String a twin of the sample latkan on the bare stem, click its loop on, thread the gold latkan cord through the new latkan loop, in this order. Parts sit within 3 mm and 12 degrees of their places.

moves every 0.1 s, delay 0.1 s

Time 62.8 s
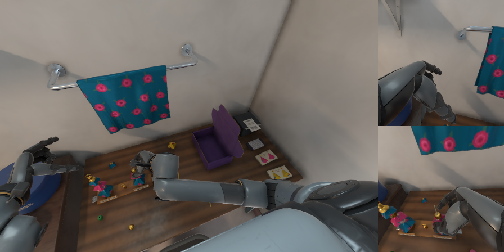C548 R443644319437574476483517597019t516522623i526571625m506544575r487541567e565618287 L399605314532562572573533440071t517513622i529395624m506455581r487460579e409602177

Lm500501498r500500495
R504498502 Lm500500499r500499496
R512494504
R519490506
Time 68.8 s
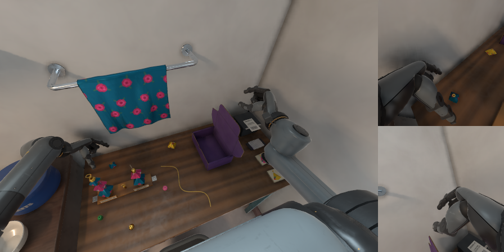C548 R551591367441542568553457573019t517522623i526571625m506544575r487541567e603600237 L394656344540591490497490401071t517513622i529395623m506456575r487459567e388597238

L501501500e526524506
Le528522508
Le529520510
Le524515510
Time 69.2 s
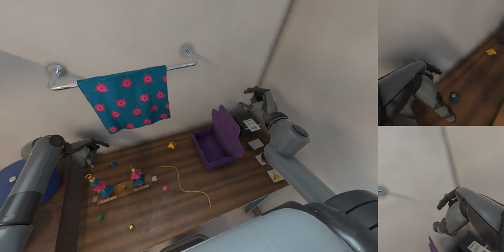C548 R551591367441542568553457573019t517522623i526571625m506544575r487541567e603600237 L394657344540591490498490401071t517513622i529395623m506456575r487459567e399608240

L501500500499500500500
hold
hold
L500501500i500501501
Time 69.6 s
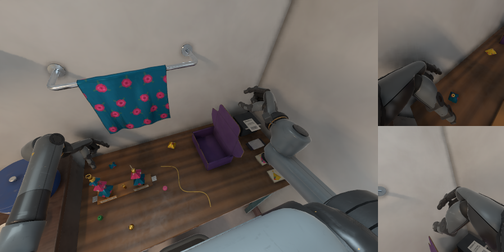C548 R551591367441542568553457573019t517522623i526571625m506544575r487541567e603600237 L394657344540591489498489401071t517513622i529395623m506456575r487459567e405611242

L500506500t500494502i499511502
L500512500t500489502i498517502
L499515500t500488501
L499515500t500488500i499510499
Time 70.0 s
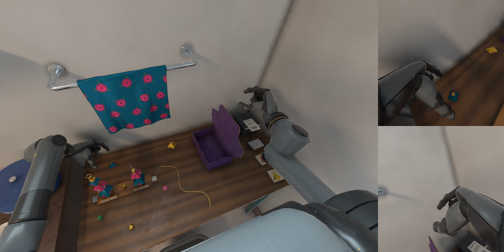C548 R551591367441542568553457573019t517522623i526571625m506544575r487541567e603600237 L394659344540591489498489401061t517508623i528405626m506456575r487459567e405611243

L500515500t500490499i499509499
L500513500t500488500i499510500
L500508500t500487500i500505500
Lt500489500i500505500
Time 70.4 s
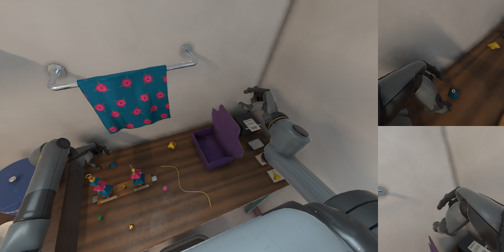C548 R551591367441542568553457573019t517522623i526571625m506544575r487541567e603600237 L393666344541591489498489401037t517492623i527420625m506456575r487459567e406611244

Lt500497500i500504500
Lt500499500
Lt500499500
Lt500496500i500506499m500500499r500500499
Lt500499500i500500499m500501500r500501500
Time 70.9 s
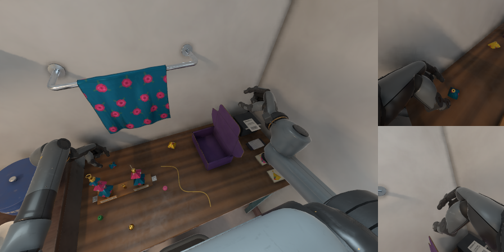C548 R551591367441542568553457573019t517522623i526571625m506544575r487541567e603600237 L393666344540591489498489401028t517485624i526424625m506456575r487459567e407611244

Lt500499500i500499500m500500501
Lt500503500i501495501m500500501
L501500502500504500500
L502500503500508500500i500498500r500499500
